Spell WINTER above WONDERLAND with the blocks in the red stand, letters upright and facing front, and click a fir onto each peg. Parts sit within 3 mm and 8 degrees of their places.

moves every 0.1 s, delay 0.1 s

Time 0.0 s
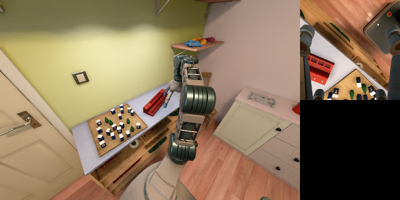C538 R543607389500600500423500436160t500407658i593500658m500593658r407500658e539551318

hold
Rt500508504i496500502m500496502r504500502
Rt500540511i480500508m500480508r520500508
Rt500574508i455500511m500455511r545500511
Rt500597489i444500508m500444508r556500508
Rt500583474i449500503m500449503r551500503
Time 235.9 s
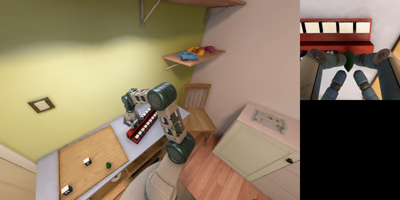C538 R465659377498600501402499480026t500477657i523500657m500523657r477500657e512560335

R479448459499500499500
R472455447r500500501
R469472442m500501500
R468492440
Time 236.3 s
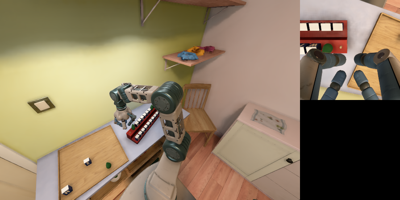C538 R455639359499600501402499480027t500477657i524500658m500523657r476500657e516554326

R468512440
R468529441499500499500
R469544441e465510493
R471553444
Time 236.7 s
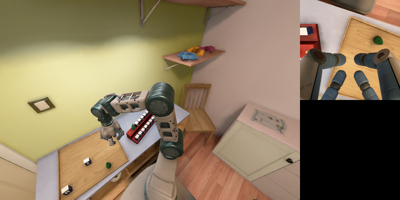C538 R442646334500600500402500480028t500477657i524500658m500524657r476500658e510553322

R475555451
R480548463
R488532478
R495516490
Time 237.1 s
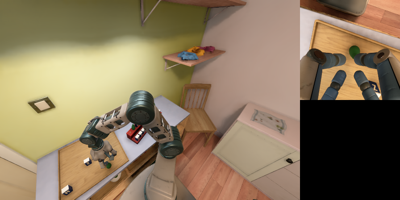C538 R432668315501600500402501480028t500477657i524500658m500524657r476500658e491560317

R498506497
hold
hold
hold
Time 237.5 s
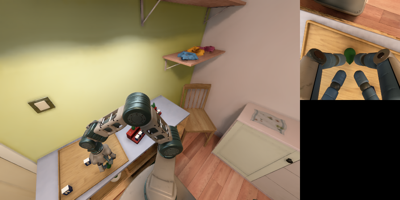C538 R432670314500600500402500480028t500477657i524500658m500524657r476500658e489561317

R500504501
R500509500
R500518500
R500523500
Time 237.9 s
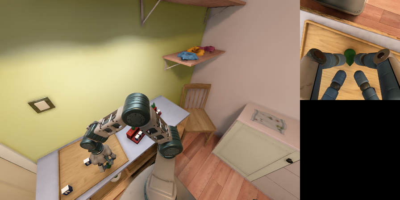C538 R431672314500600500402500480028t500477657i524500658m500524657r476500658e488562317

R500520500
R500513500500499500500
hold
hold
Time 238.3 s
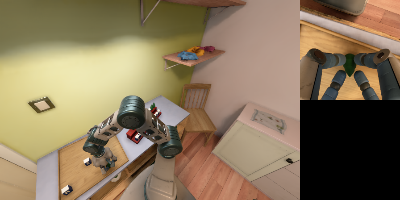C538 R432680314500600500402500479028t500477657i524500658m500524657r476500658e483565317

hold
R500500500
hold
Rt500504501i495500500m500496501r506500500
hold
Rt500505500i495500500m500495500r506500500
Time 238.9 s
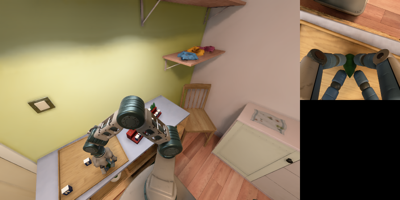C538 R431680314500600500402500479023t500479658i521500658m500522658r480500658e483565317

Rt500506500i495500500m500494500r506500500
Rt500506500i499500500m500494500r501500500
Rt500503499i495500498m500495498r506500497
Rt500507495i487500493m500488493r513500492
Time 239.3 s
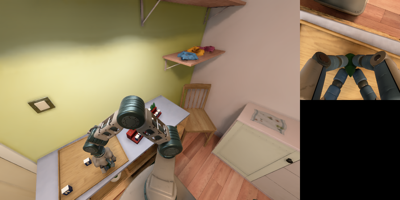C538 R431680314500600500402500479018t500482659i520500659m500520659r481500659e483565317

Rt500511493i481500490m500482489r520500489
Rt500512493i481500489m500481489
Rt500511494i482500490m500482490
hold
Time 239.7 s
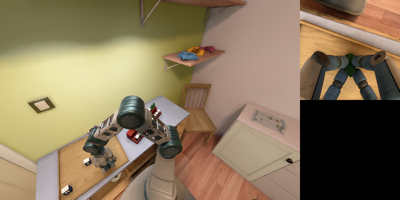C538 R431680314500600500402500479016t500483657i518500657m500518657r483500657e483565317

hold
R500496500
R501490501
R505479509
R510469521
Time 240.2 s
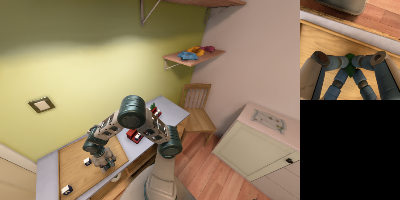C538 R432678314500600500402500479016t500483657i518500657m500518657r483500657e485564317

R519463538
R527463551
R530469558
R530478559500501499500e530497511
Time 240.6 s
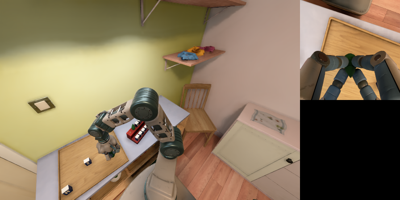C538 R439664329500600500402500479016t500483657i518500657m500518657r483500657e498558321

R530489560
R531496559
R528500555500500500500
R524501548
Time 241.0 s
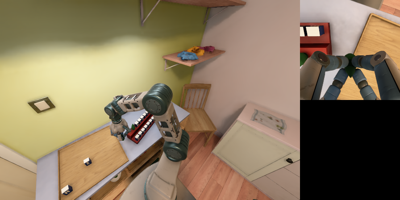C538 R453657357500600499402500480016t500483657i518500657m500518657r483500657e509557329

R517501534
R510502520
R504506509
R502509502
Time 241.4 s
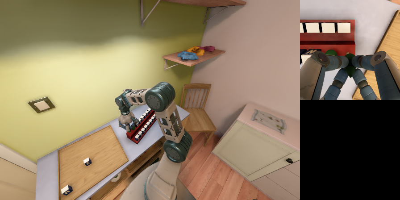C538 R460658369500600499402500480016t500483657i518500657m500518657r483500657e510558332

R500507500
hold
hold
R500500499
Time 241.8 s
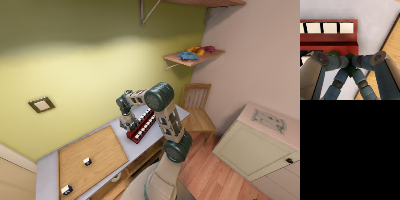C538 R460660370500600499402500480016t500483657i518500657m500518657r483500657e510559333

hold
R500501500t500516491i474500484m500473483r527500483
R500503500t500521487i467500478m500467477r533500477
R500505500500500501500i467500477r534500477
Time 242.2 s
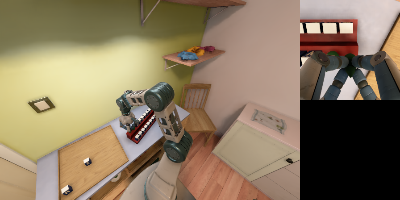C538 R460661370500600499402500480015t500483657i518500657m500518657r483500657e510559333

R500506500m500467477
R500506500
R500505500
R500505500
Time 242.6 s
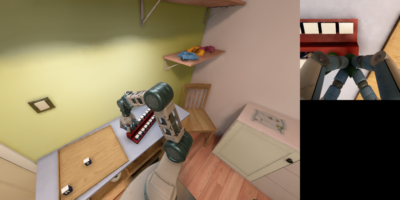C538 R460663370499600499402499480015t500484656i517500657m500518657r483500657e509559334

R500506500
R500506500
R500506500
R500509500
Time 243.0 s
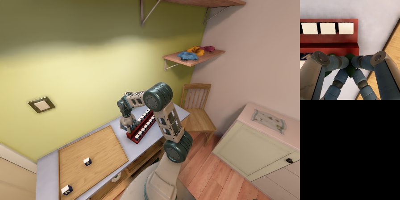C538 R460665370499600499402499480015t500484656i517500657m500518657r483500657e508560334

R500511500
R500513500
R500500500
hold
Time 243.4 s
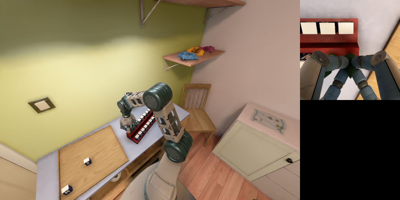C538 R459665371498600500402498480015t500484656i517500656m500517657r484500657e508560335

hold
R500500500
hold
hold
R500499500
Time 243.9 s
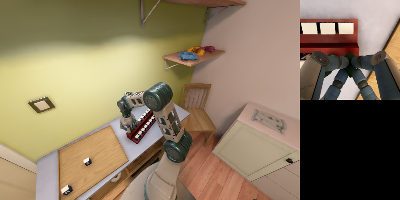C538 R460665370499600499402499480015t500484656i517500656m500517657r484500657e508560334

R500498500
hold
hold
R500500500
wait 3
Rt500513493i479500488m500479488r522500487
Rt500502499i496500498m500496498r504500498
Rt500498500i502500500m500502500r498500500
Rt500496500i504500500m500504500r496500500
Rt500492500i508500500m500508500r491500500
Rt500478501i522500500m500522500r477500500
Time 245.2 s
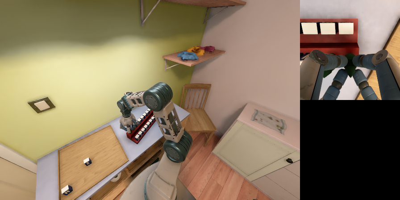C538 R460665370499600499402499480022t500480656i521500657m500521657r480500657e508559334

Rr478500500
Rr485500500
Rt500495500i506500500
hold
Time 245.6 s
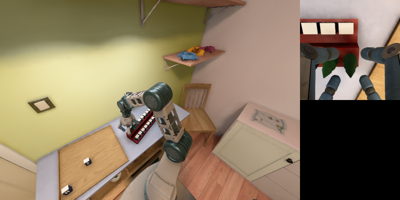C538 R460665370499600499402499480062t500459657i541500657m500541657r459500657e508560334

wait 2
R500498500
R500494500
R500488499
R498478497
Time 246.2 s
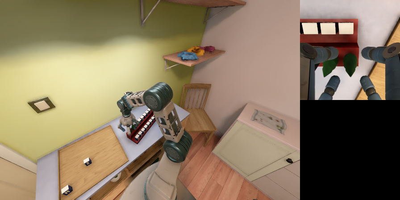C538 R460664370499600499402499480065t500458657i542500657m500542657r458500658e509559334

R493469491
R483464479
R473464466
R466466457
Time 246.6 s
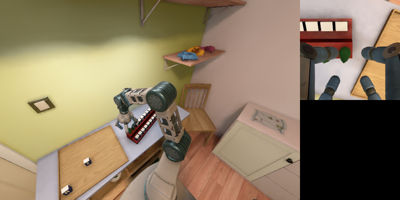C538 R455650364499600500402499480065t500458657i542500657m500542657r458500658e511555328

R462472453
R461482452
R461492451
R462498451
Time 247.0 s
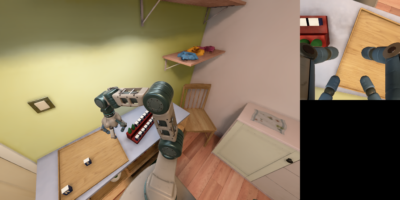C538 R439640344499600500402499480065t500458657i542500657m500542657r458500658e505554324

R464500455
R470500462
R478500472
R487500484e490507496
